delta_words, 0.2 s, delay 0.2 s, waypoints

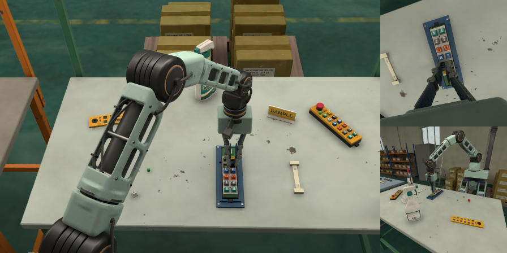R 98 1030 818, 0 99 -15, -100 1 3, 11. Base. Camera 1085, -2 73 68, 100 3 0

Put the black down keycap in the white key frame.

R down 4 cw 1 close 2 B500500500
